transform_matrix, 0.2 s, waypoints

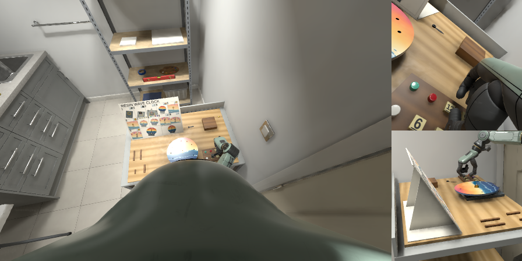R 505 -178 47, 0 0 -100, 99 12 -1, 11, tips 22 35 129, 24 78 131, 7 52 89, -14 48 80. Base. Camera 99 -3 968, 53 -2 -85, -4 -100 0
matrix: -0.122 0.992 -0.005 0.505 0.992 0.122 -0.005 -0.178 -0.004 -0.005 -1.000 0.047; gripper: 0.011; thumb: 0.022 0.035 0.129; index: 0.024 0.078 0.131; middle: 0.007 0.052 0.089; ring: -0.014 0.048 0.080
base: 0.000 0.000 0.000

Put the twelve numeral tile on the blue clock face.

matrix: -0.107 0.994 -0.004 0.504 0.994 0.107 -0.006 -0.177 -0.005 -0.004 -1.000 0.027; gripper: 0.012; thumb: 0.022 0.034 0.130; index: 0.024 0.077 0.130; middle: 0.007 0.052 0.090; ring: -0.013 0.048 0.079
base: 0.000 0.000 -0.001
